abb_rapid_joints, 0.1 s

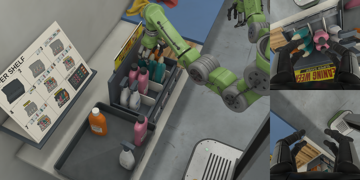R joints 63 -26 78 59 124 142 -74, 250 -538 211, 0 0 -100, -70 71 0, 50, tips 18 -33 146, 18 33 147, -18 33 147, -18 -33 146. L joints -24 17 56 42 117 152 31, 551 -13 287, 0 -1 -100, 34 94 -1, 60, tips 19 38 147, 18 -38 147, -18 -38 146, -18 38 146. Torso joints 834. Base. Camera 200 914 1311, 26 -55 -79, -91 -42 0
T_ROB_R: MoveAbsJ [63.5,-26.3,77.7,58.7,124.2,142.3,-73.8], vmax, fine, tool0;
T_ROB_R: g_MoveTo 49.9;
T_ROB_R: Set_thumb [18.5,-32.8,146.1];
T_ROB_R: Set_index [18.4,33.2,146.6];
T_ROB_R: Set_middle [-18.4,33.2,146.6];
T_ROB_R: Set_ring [-18.4,-33.1,146.3];
T_ROB_L: MoveAbsJ [-23.9,16.7,56.4,41.7,116.9,152.0,30.6], vmax, fine, tool0;
T_ROB_L: g_MoveTo 60.0;
T_ROB_L: Set_thumb [18.5,38.0,146.6];
T_ROB_L: Set_index [18.4,-38.0,146.7];
T_ROB_L: Set_middle [-18.4,-38.3,146.4];
T_ROB_L: Set_ring [-18.4,38.0,146.2];
Set_torso [834.0];
Set_base [0.0,0.0,0.0];

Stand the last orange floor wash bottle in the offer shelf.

T_ROB_R: MoveAbsJ [63.5,-26.2,77.6,58.6,124.2,142.2,-73.8], vmax, fine, tool0;
T_ROB_R: g_MoveTo 50.1;
T_ROB_R: Set_thumb [18.5,-32.9,146.1];
T_ROB_R: Set_index [18.4,33.3,146.5];
T_ROB_R: Set_middle [-18.4,33.4,146.5];
T_ROB_R: Set_ring [-18.4,-33.2,146.2];
T_ROB_L: MoveAbsJ [-16.9,16.6,59.5,37.2,118.7,149.6,15.0], vmax, fine, tool0;
T_ROB_L: g_MoveTo 60.4;
T_ROB_L: Set_thumb [18.6,38.1,146.3];
T_ROB_L: Set_index [18.4,-38.6,146.7];
T_ROB_L: Set_middle [-18.4,-39.1,146.9];
T_ROB_L: Set_ring [-18.4,38.1,146.2];
